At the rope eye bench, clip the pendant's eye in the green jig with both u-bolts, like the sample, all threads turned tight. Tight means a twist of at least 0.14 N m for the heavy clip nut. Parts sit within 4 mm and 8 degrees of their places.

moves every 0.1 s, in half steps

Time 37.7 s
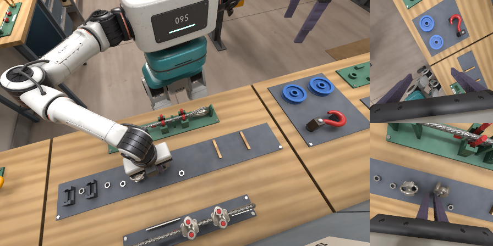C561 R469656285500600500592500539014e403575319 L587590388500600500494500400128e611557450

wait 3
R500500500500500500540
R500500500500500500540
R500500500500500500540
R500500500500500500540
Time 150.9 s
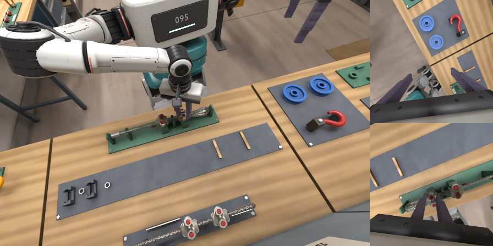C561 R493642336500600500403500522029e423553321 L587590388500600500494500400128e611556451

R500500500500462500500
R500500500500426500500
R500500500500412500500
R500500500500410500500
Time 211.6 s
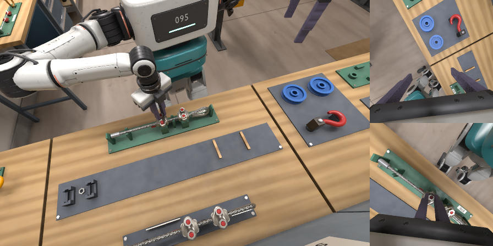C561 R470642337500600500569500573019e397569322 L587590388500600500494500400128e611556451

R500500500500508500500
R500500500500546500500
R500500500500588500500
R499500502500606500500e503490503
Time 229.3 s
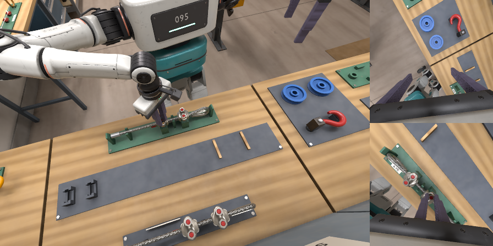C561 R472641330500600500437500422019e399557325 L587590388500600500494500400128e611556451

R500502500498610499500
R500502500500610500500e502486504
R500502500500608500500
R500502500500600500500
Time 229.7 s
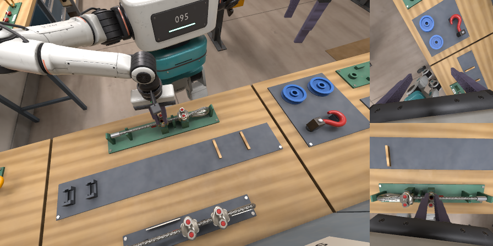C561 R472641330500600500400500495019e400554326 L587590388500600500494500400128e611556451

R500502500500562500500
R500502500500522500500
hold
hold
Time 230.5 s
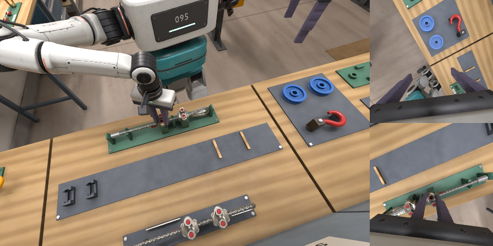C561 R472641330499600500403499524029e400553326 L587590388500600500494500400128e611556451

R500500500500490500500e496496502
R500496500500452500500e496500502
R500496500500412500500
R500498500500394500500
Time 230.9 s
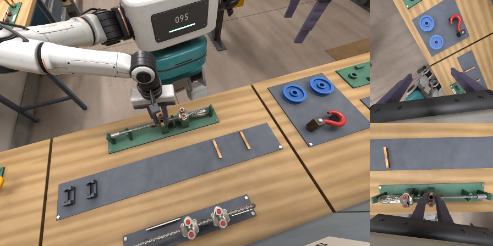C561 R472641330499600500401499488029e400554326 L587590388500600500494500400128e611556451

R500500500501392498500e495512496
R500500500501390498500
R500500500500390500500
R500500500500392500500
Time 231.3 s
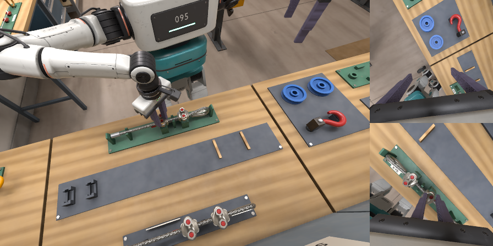C561 R472641330500600500451500413029e399557325 L587590388500600500494500400128e611556451

R501500498500392500500e497508497
R500500500500390500500
R502500501500390500500
R500500500500392500500e497510497
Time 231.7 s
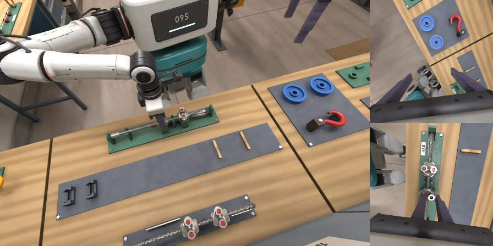C561 R472641330500600500522500403029e398560324 L587590388500600500494500400128e611556451

R500500500500392500500
R500500500500390500500
R500500500500390500500e498508499
R500500500500392500500
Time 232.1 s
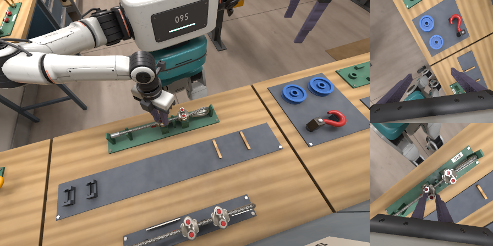C561 R472641330500600500592500461029e398562324 L587590388500600500494500400128e611556451

R500500500500392500500
R500502500500392500500e500508497
R500502500500392500500
R500500500500390500500
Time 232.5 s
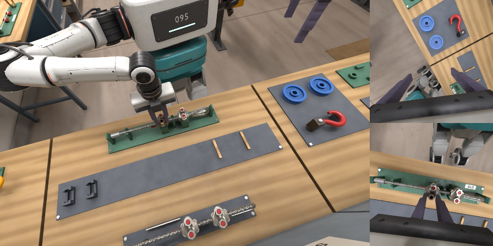C561 R472641330500600500591500542029e397565323 L587590388500600500494500400128e611556451

R500500500500398500484e501506498
R500500500500438500500
R500500500499478502500
hold
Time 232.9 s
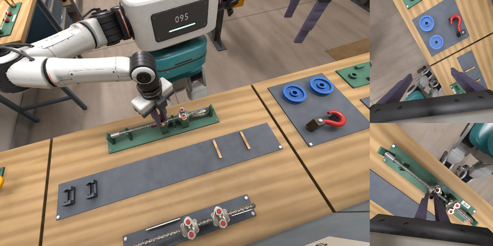C561 R472641330500600500568500573019e398565323 L587590388500600500494500400128e611556451

hold
hold
R500500500500508500500
R500500500500548500500
R500500500500588500500
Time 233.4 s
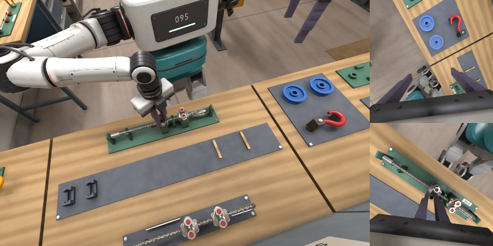C561 R472641330500600500579500561019e398565323 L587590388500600500494500400128e611556451

R500500500500606500500e500490503
R500500500500608500500
R500500500500608500500
R500500500500610500500e497488503
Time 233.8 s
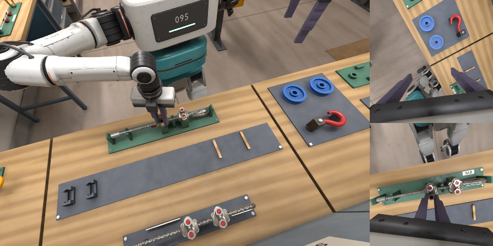C561 R472641330500600500599500484019e398564323 L587590388500600500494500400128e611556451

R500500500500610500500
R500500500500608500500
R500500500498608499500e499488504
R500500500498610499500
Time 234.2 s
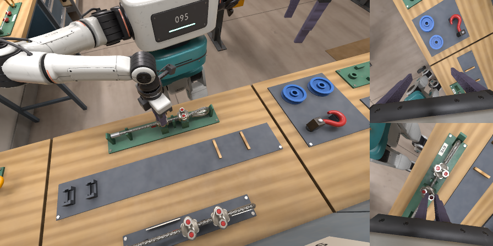C561 R472641330500600500554500416019e398561324 L587590388500600500494500400128e611556451

R500500500500610500500e502486504
R500500500501608498500
R500500500500608500500
R500498500500610500500e502486504
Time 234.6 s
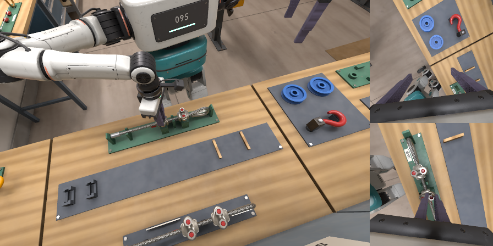C561 R472641330500600500474500403019e399559325 L587590388500600500494500400128e611556451

R500498500500610500500
R500498500500610500500
R500498500500608500500e503482505
R500498500500608500500
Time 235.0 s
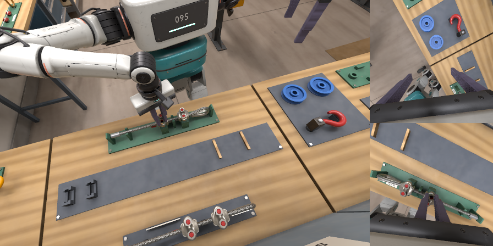C561 R472641330500600500411500455019e399556326 L587590388500600500494500400128e611556451

R500498500500610500500
R500498500500602500510e505484507
R500498500500562500500
R500498500500522500500
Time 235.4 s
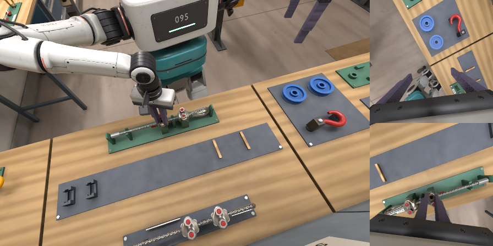C561 R472641330500600500402500521019e400553327 L587590388500600500494500400128e611556451

hold
hold
hold
R500500500500492500500
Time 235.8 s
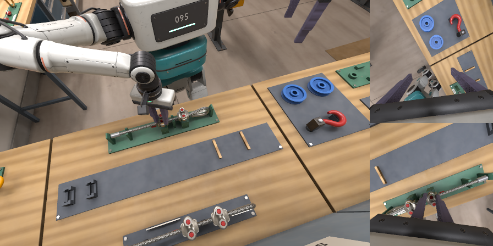C561 R472641330500600500403500523029e400553327 L587590388500600500494500400128e611556451

R500500500500452500500
R500500500500412500500
R498500499500394500500e498512496
R500500500500392500500
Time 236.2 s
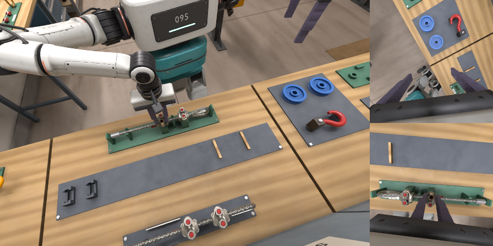C561 R472641330500600500402500478029e399555326 L587590388500600500494500400128e611556451

R500500500500392500500
R500500500500390500500
R500500500500390500500e497510497
R500500500500392500500
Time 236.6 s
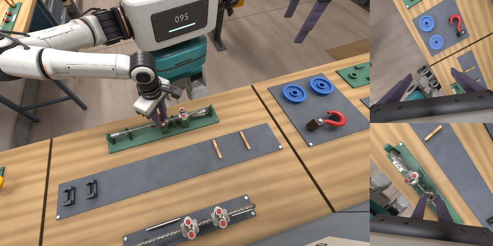C561 R472641330500600500461500408029e399558325 L587590388500600500494500400128e611556451

R500500500500392500500
R500500500500390500500e497510497
R500500500500390500500
R500500500500392500500
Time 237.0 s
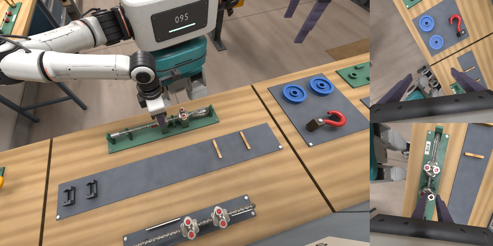C561 R472641330500600500542500409029e398561324 L587590388500600500494500400128e611556451

R500500500500392500500e500510497
R500500500500390500500
R500500500500390500500e498504499
R500502500500392500500
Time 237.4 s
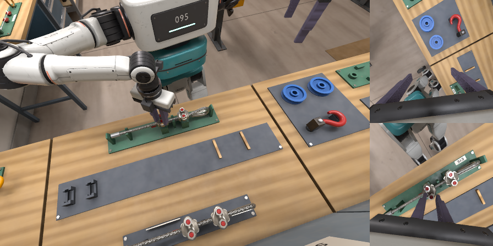C561 R472641330500600500592500461029e398563324 L587590388500600500494500400128e611556451

R500502500500392500500
R500502500500390500500
R500502500500390500500e504506498
R500500500499400502484
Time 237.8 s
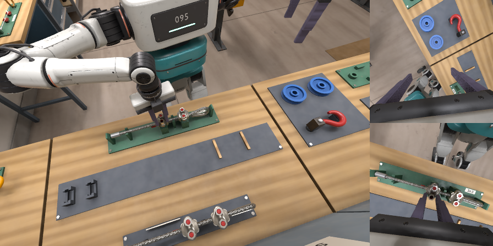C561 R472641330500600500591499542029e397565323 L587590388500600500494500400128e611556451

R500498500500438500500
R499500502500478500500
hold
hold
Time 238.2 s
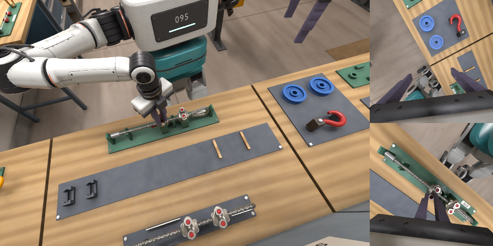C561 R472641330500600500568500573019e397566323 L587590388500600500494500400128e611556451

hold
hold
hold
R500502500502546501500
R500502500502594501500e502490501
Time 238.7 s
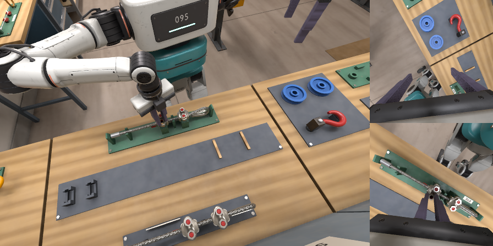C561 R472641330500600500584500554019e398566323 L587590388500600500494500400128e611556451

R500502500500608500500
R500502500500610500500
R500500500500610500500e500488503
R500500500500608500500
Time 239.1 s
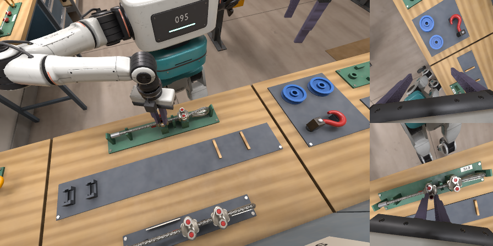C561 R472641330500600500596500474019e398563323 L587590388500600500494500400128e611556451

R500500500500608500500
R500500500500610500500e500490503
R500500500500610500500
R500500500498608499500
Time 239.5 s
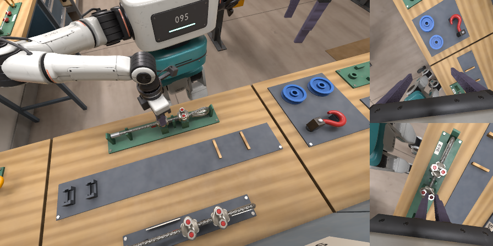C561 R472641330500600500545500411019e398561324 L587590388500600500494500400128e611556451

R500500500498608499500e499486504
R500500500500610500500
R501500498500610500500
R501500498500608500500e499486504
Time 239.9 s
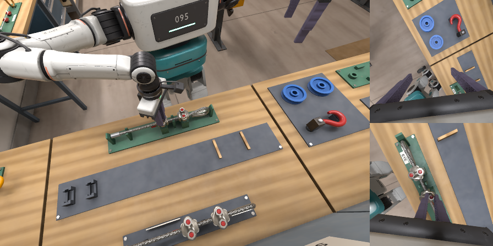C561 R472641330500600500464500407019e399559324 L587590388500600500494500400128e611556451

R500500500498608499500
R500500500498610499500
R501500498500610500500e503482505
R501500498500610500500
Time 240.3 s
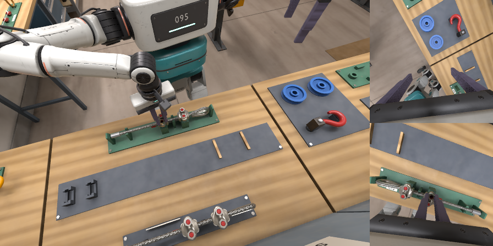C561 R472641330500600500411500455019e399556326 L587590388500600500494500400128e611556451

R500500500500608500500
R500498500500600500510
R500498500500562500500
R500498500500522500500
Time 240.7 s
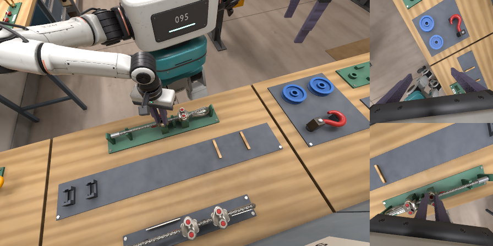C561 R472641330500600500402500521019e400554326 L587590388500600500494500400128e611556451

hold
R498500499
hold
R500500500500492500500
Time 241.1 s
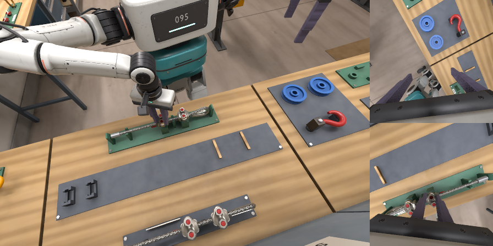C561 R472641330500600500402500522029e399554326 L587590388500600500494500400128e611556451

R500498500500454500500e500498500
R500498500500412500500
R500500500500394500500
R500500500498392499500
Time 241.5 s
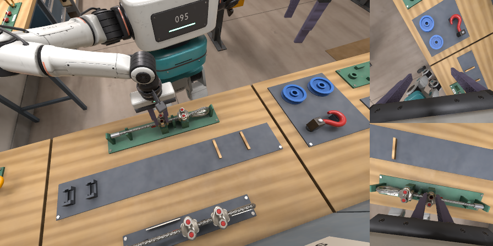C561 R472641329500600500409500458029e399556326 L587590388500600500494500400128e611556451

R500500500500392500500e497510497
R502500501500390500500
R502500501500390500500
R500500500500390500500e497510497
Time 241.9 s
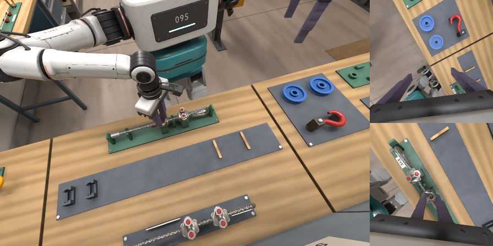C561 R472641330500600500461500408029e399559325 L588590388500600500494500400128e611556451

R500500500500392500500
R500500500500392500500
R500500500500390500500e497510497
R500500500500390500500
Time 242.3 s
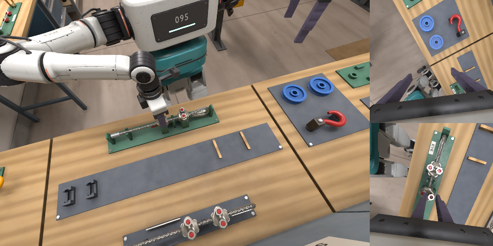C561 R472641330500600500551500414029e398561324 L587590388500600500494500400128e611556451

R500500500500392500500
R500500500500392500500e500508497
R500500500500392500500
R500502500500390500500
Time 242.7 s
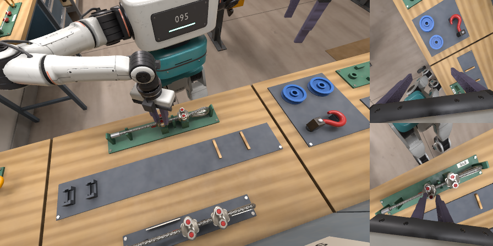C561 R472641330500600500598500480029e398563323 L587590388500600500494500400128e611556451

R500504500500390500500e501508498
R500502500500392500500
R500500500500392500500
R500500500499398502484
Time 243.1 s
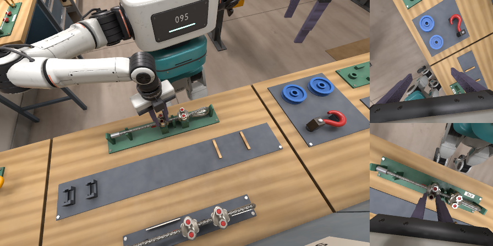C561 R472641330500600500581500559029e397566323 L587590388500600500494500400128e611556451

R500500500499438502500e504500498
R500502500500478500500
R500500500
hold
hold
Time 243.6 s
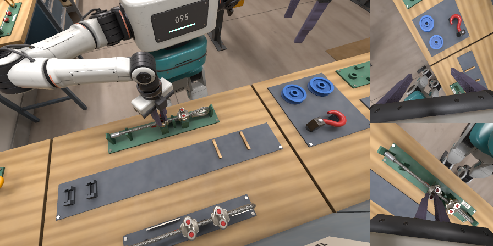C561 R472641330500600500568500573019e398566323 L587590388500600500494500400128e611556451

R500500500500508500500
R500500500500548500500
R500500500500588500500e502492501
R500500500500606500500
